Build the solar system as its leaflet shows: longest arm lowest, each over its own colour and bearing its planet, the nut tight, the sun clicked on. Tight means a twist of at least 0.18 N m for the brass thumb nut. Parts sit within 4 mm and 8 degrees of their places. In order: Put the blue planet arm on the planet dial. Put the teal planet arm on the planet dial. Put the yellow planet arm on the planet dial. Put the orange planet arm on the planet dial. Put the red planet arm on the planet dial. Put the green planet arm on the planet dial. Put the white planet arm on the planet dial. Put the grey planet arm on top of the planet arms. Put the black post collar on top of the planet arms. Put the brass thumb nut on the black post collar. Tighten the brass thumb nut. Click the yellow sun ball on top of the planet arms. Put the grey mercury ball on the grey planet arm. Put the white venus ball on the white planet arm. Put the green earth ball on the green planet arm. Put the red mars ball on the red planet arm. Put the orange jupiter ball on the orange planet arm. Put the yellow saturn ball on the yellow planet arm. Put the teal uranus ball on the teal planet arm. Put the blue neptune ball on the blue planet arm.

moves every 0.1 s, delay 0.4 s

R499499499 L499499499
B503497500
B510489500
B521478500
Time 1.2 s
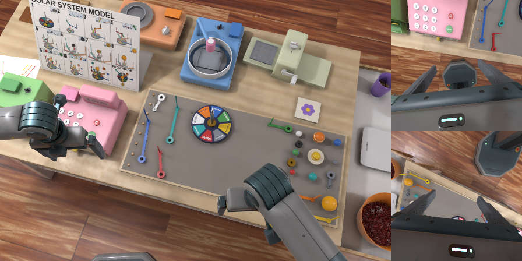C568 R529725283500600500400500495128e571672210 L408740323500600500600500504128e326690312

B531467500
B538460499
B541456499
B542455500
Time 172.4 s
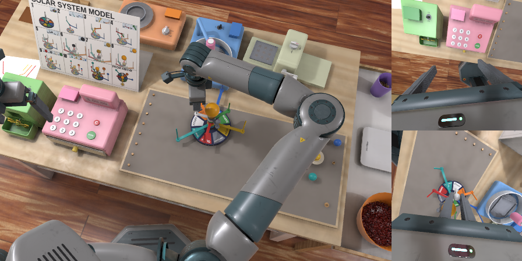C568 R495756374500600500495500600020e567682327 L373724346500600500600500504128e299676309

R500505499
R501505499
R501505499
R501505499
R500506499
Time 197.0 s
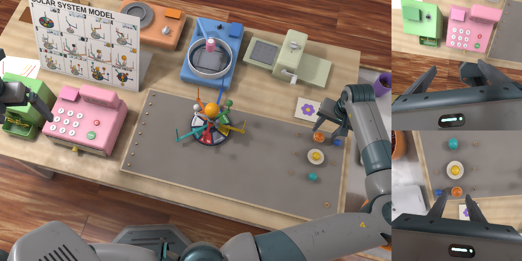C568 R606777357500600500411500546055e603698272 L373724346500600500600500504128e299676309

R500524501500488499500
R500529501500492499500
R500528499500496500500
R499523499
R499513499501499500500
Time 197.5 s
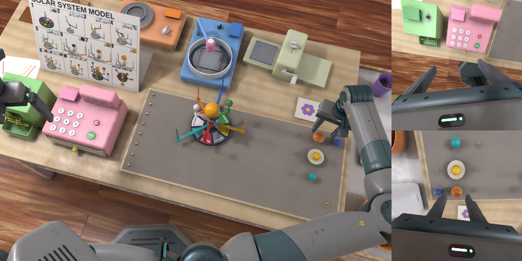C568 R606780358500600500408500539055e603699273 L373724346500600500600500504128e299676309

hold
hold
hold
hold
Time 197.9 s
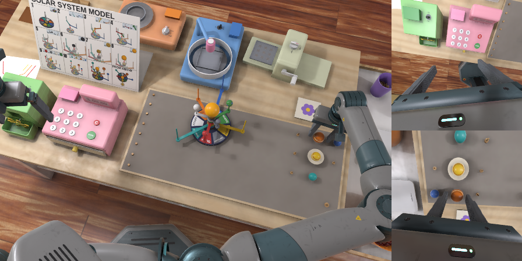C568 R606789358500600499406500534055e602700275 L373724346500600500600500504128e299676309

hold
R500499500500500500460
R499499499500500500460
R499499499500500500461
hold
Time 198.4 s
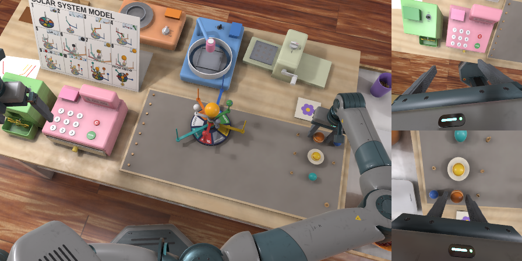C568 R606790358500600500406500534055e602701275 L373724346500600500600500504128e299676309

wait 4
R499484499500501500500
R496468500500502500500e500491498 Le501500501
R486448504500509500500
R473437507500516500500
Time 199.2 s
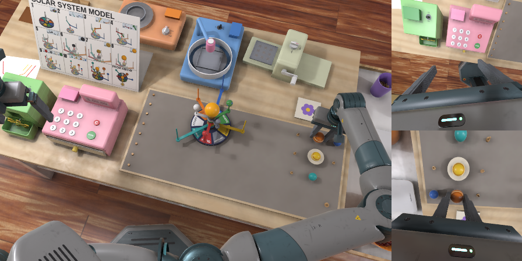C568 R606790358500600500406500534038e602701275 L373724346500600500600500504128e299676309

R457436512500525500500
R445441516500531500500
R435450519499534501500
R429457521499533501500e487482535
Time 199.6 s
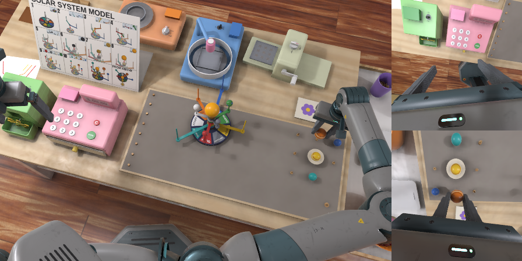C568 R604779359500600500408500539038e603699274 L373724346500600500600500504128e299676309

R426464521499532501500e484480539
R424468522500531501500e480479544
R422473522500530501500e477479545
R421476523500530501500
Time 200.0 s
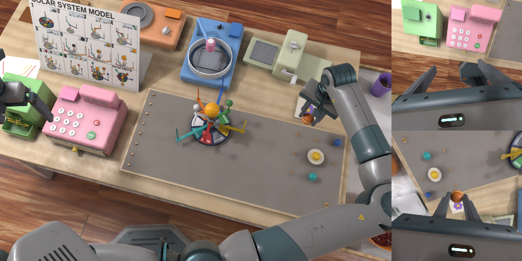C568 R586760364500600500428500569038e601694278 L373724346500600500600500504128e299676309

R420480523500530500500
R420483524500530501500
R419488524501531501500
R419492524501532501500e456483551
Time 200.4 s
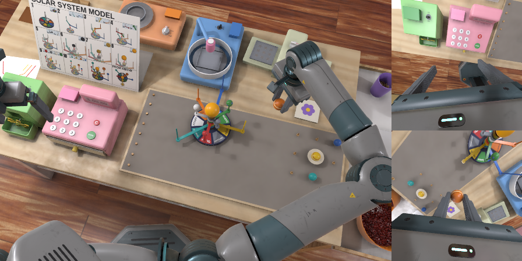C568 R560750372500600500457500590038e595687292 L373724346500600500600500504128e299676309

R419497523501535501500e452483550
R421502523500537500500
R427511521500537501500
R436520519501533501500
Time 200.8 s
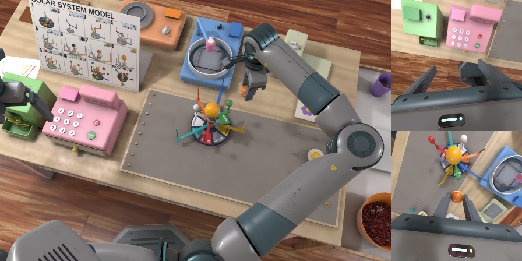C568 R533745381500600500492500600038e584681309 L373724346500600500600500504128e300676309

R455525513501524501500
R474524507501514501500
R491516502
hold
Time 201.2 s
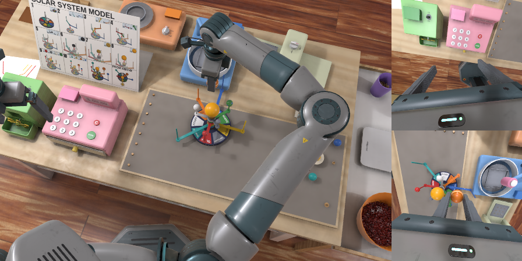C568 R509745388501600499529500596038e567676326 L373724346500600500600500504128e299676309

hold
hold
R500499499
hold
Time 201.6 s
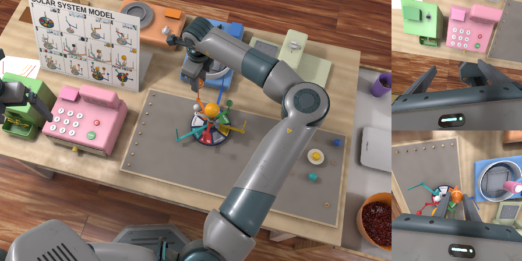C568 R497754392500600500549500587038e559679333 L373724346500600500600500504128e299676309

hold
R501499498
hold
hold
R501499499
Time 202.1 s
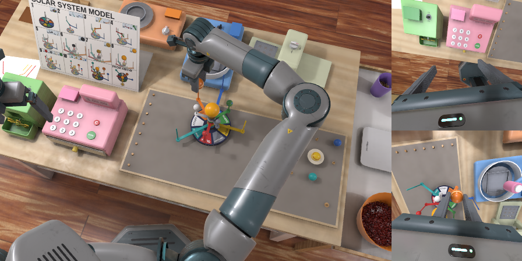C568 R497754392500600500549500587038e559679333 L373724346500600500600500504128e299676308

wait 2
R500501499
R500503499
R500505499
R500505499
R500505498
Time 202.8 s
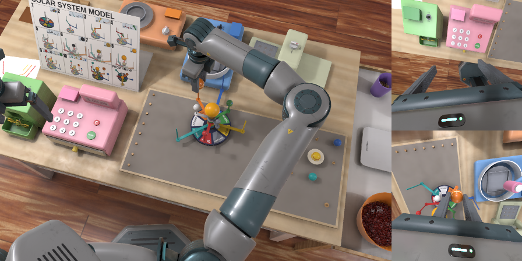C568 R497754391500600500549500587038e559679333 L373724346500600500600500504128e299676308

R500505499
R501506499
R501506499
R500506499
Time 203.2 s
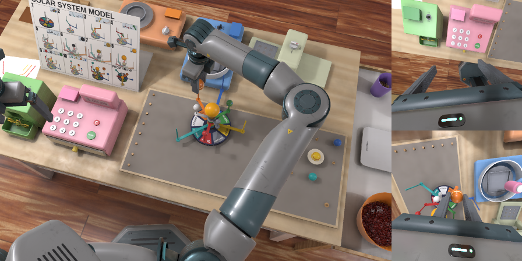C568 R497756391500600500549500587038e559680333 L373724346500600500600500504128e299676309

R500505499
R500505499
R500505499
R500504499
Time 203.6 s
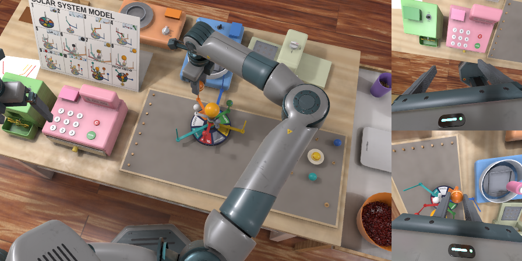C568 R497758391500600500549500587038e559681333 L373724346500600500600500504128e299676308

hold
R500502499
hold
hold
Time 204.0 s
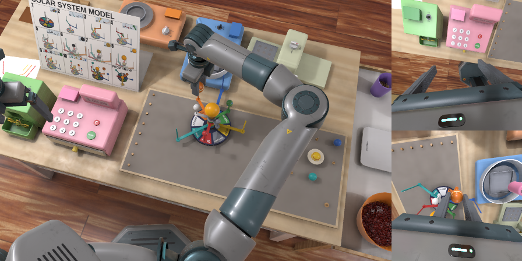C568 R497760391500600500549500587038e559683333 L373724346500600500600500504128e299676308

R500499499
hold
hold
hold
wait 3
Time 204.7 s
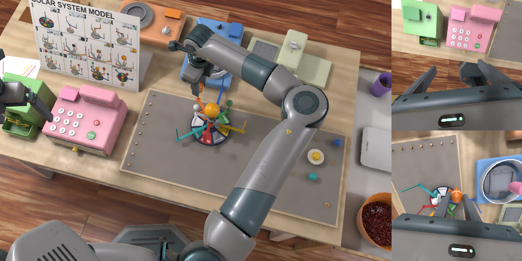C568 R497760391500600500549500587038e559683333 L373724346500600500600500504128e299676309

hold
R500499499500500500513
hold
hold
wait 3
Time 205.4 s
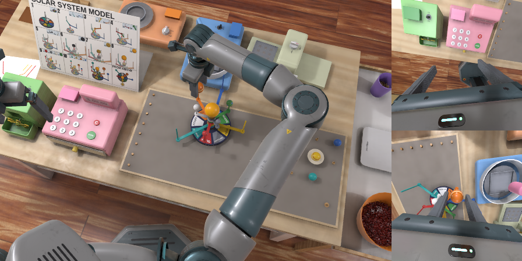C568 R497760391500600500549500587051e559683333 L373724346500600500600500504128e299676308

R501486499
R501472498500501500500
R505459496500504500500
R513458492500510500500
R531466483500522500500
R551477474500535500500
R567492465500542500500e549498455
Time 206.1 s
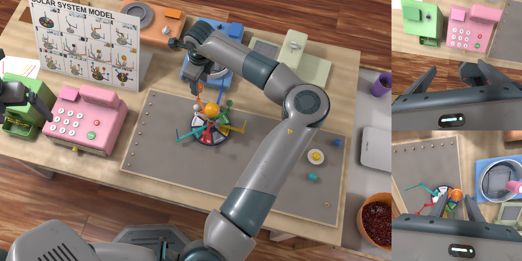C568 R497755391500600500550500587051e559681333 L373724346500600500600500504128e299676308

R575503461500543500497e552505449
R576512460500540500500e551511445
R576517460499537500500
R575520461499534500500
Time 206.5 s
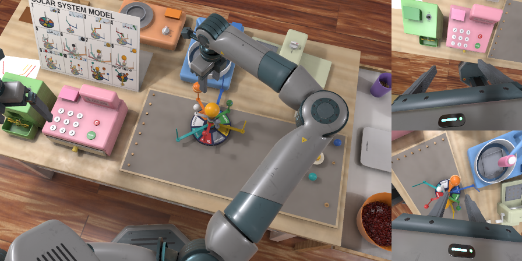C568 R509744386500600500572500569051e567676326 L372724346500600500600500504128e299676308

R575522461499533500500
R574525461499533499500
R573527461499533499500
R573528462499533499500
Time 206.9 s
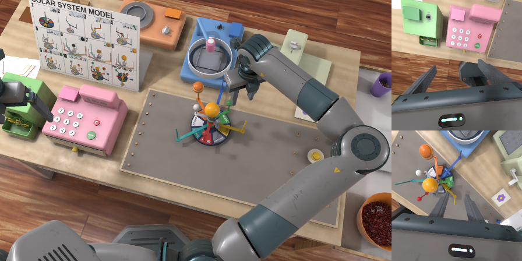C568 R535748372499600501596500528048e585679307 L373724346500600500600500504128e299676308

R573529462500533499500
R572530462500535499500
R570532462500537500500
R566532465500538500500
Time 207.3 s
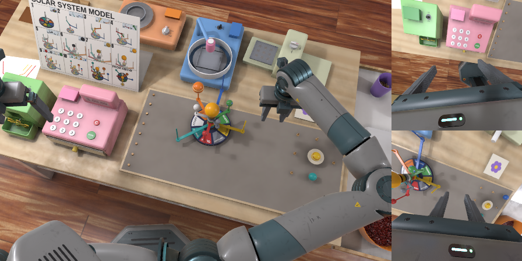C568 R561757360500600500599500489048e598688286 L373724346500600500600500504128e299676309

R560531469500537499500
R546526476500529499500
R530521483500519499500
R516512491500509499500
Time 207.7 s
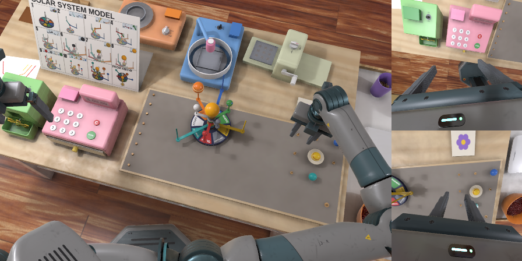C568 R585768347499600500586501449048e604697266 L373724346500600500600500504128e299676309

hold
hold
hold
hold
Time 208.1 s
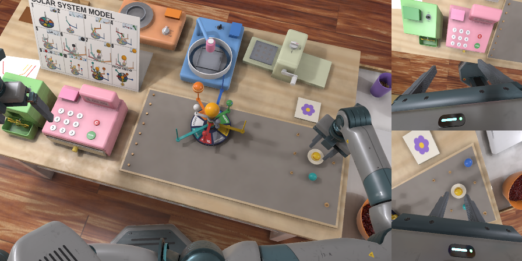C568 R601777339499600500565500424048e606701255 L373724346500600500600500504128e299676309

hold
hold
R498498499
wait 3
R499511499
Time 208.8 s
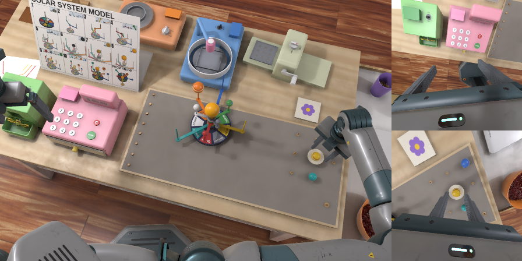C568 R602778339500600500564500423048e606701254 L373724346500600500600500504128e299676309

R498523499
R499530499
R499527499
R499516500
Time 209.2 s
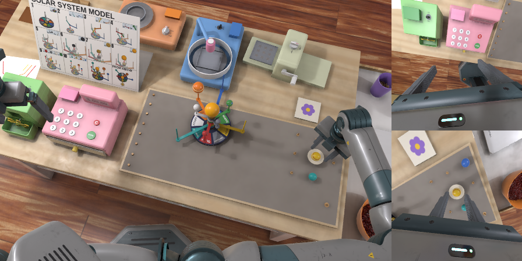C568 R601778339500600500564500424048e606701254 L373724346500600500600500504128e299676309

R499507499
hold
hold
R499499499
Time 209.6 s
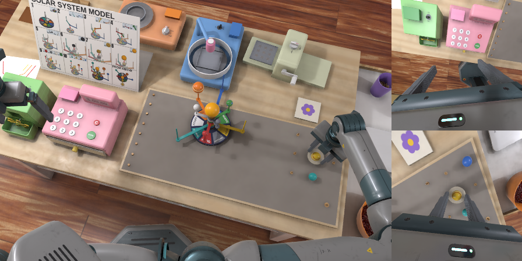C568 R601788339500600499564500424048e606702256 L373724346500600500600500504128e299676309

R499499499500500500460
R499499499500500500460
R499499499500500500460
hold
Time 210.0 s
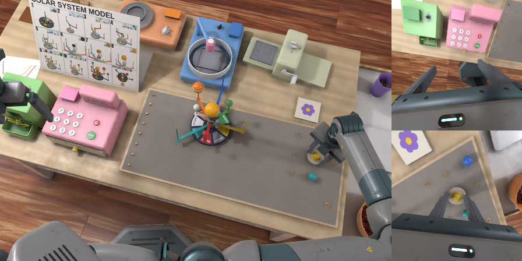C568 R601789339500600500564500424048e606702256 L373724346500600500600500504128e299676309

hold
hold
hold
hold
R498487499
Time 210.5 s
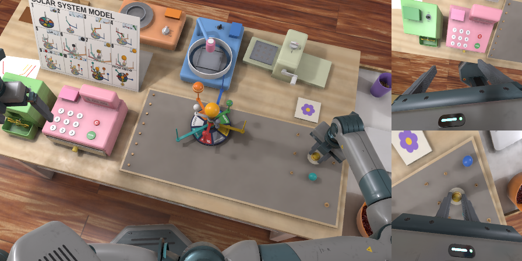C568 R601789339500600500564500424030e606702256 L373724346500600500600500504128e299676309

R496475500
R484459504
R469451509
R454449515
R445452518
R439456521
R436460521
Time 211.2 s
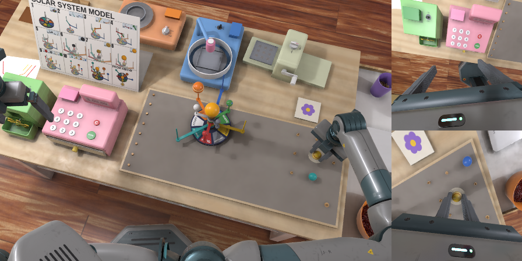C568 R600783339500600500564500423030e606701255 L373724346500600500600500504128e299676309

R433464521e489482546
R431466522
R430470522
R430474522
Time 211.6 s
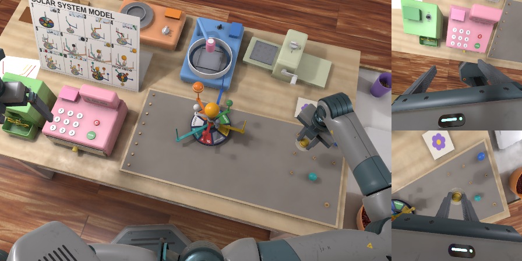C568 R586768344501600500564500424030e605699263 L373724346500600500600500504128e299676309

R434482521
R440489519e477483548
R456500514
R471507508
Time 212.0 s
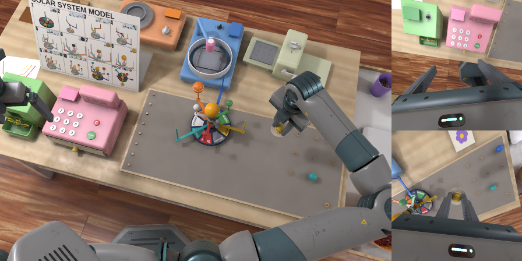C568 R560755353501600500564500423030e601692279 L373724346500600500600500504128e300676309

R486508503
hold
hold
hold
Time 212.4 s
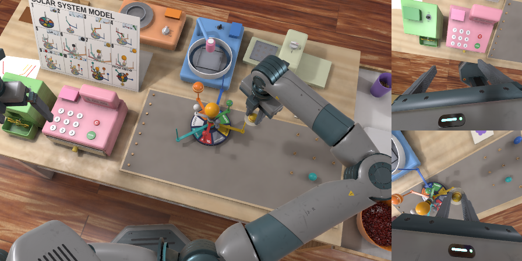C568 R540750360501600500564499424030e594687295 L373724346500600500600500504128e300676309

hold
R500500499
R500503499
R500505499
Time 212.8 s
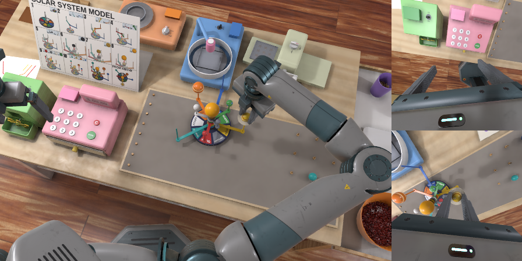C568 R536753361500600500564500423030e592687297 L373724346500600500600500504128e299676309

R500506499
R500505499
R500505499
R500505499
R499506499
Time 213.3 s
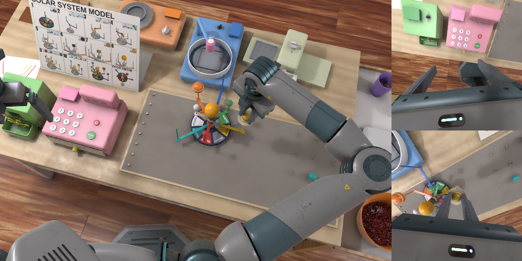C568 R536754361500600500564500424030e592687297 L373724346500600500600500504128e299676309

R500499499
hold
hold
hold
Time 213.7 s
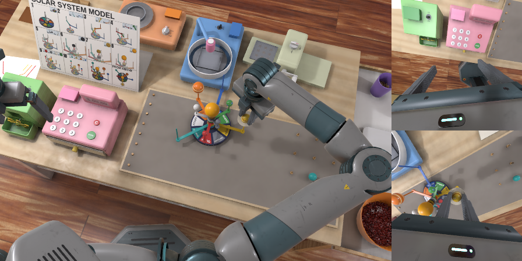C568 R536755361500600500564500424030e593688297 L373724346500600500600500504128e299676309

hold
hold
hold
R500498500
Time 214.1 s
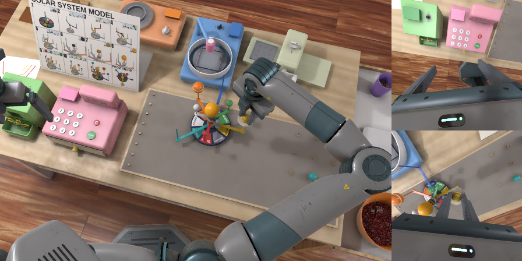C568 R536755361500600500564500424030e593688297 L373724346500600500600500504128e299676309

R500497500
hold
R500500499
R500503499
R500506499
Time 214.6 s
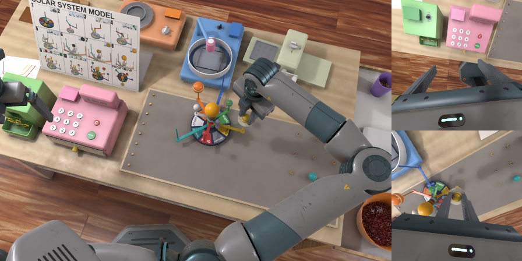C568 R536755361500600500564500424030e593688297 L373724346500600500600500504128e299676309

R500507499
R500499499
hold
hold
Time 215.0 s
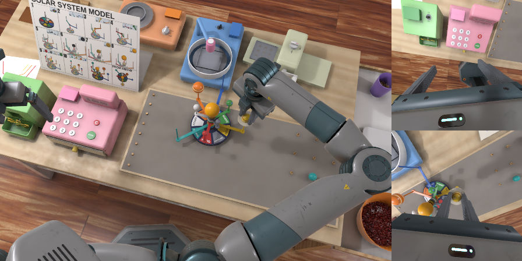C568 R536755361500600500564500424030e593688297 L373724346500600500600500504128e299676309

hold
hold
hold
hold
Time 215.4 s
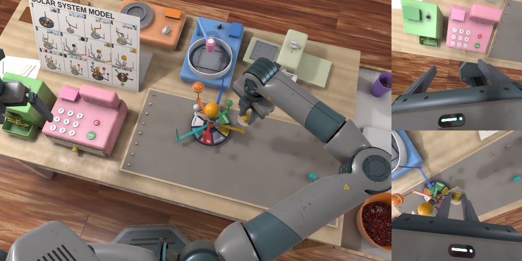C568 R536755361500600500564500424030e593688297 L373724346500600500600500504128e299676309

R499498499
R498496498
R498497497
R498500497
R499504498
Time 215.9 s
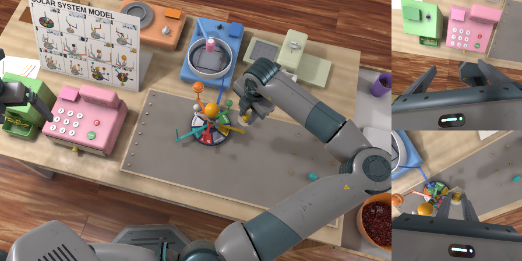C568 R537755361500600500564500424030e593688297 L373724346500600500600500504128e299676309

R499506499
R500507499
R500499499
hold
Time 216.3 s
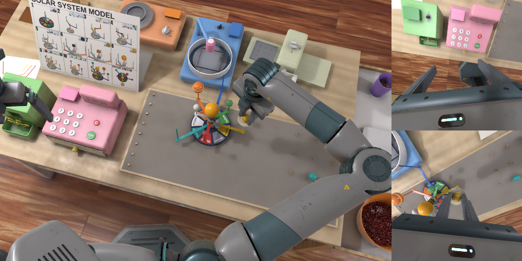C568 R536755361500600500564500423030e593688297 L373724346500600500600500504128e299676309

hold
hold
hold
hold
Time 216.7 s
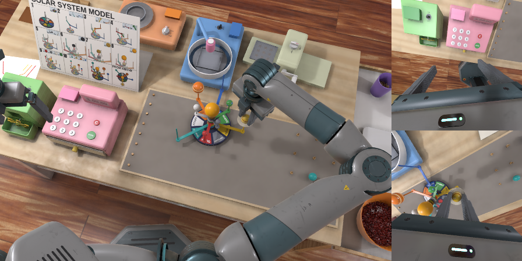C568 R536755361501600500564500424030e593688297 L373724346500600500600500504128e299676309

hold
R500498499
R501496499
R501498499
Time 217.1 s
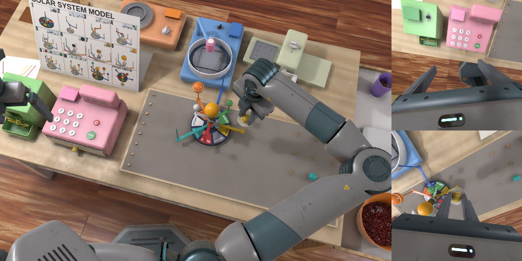C568 R536755361500600500564500424030e593688297 L373724346500600500600500504128e299676309

R500501499
R500505499
R500506500
R500506499
R499506499
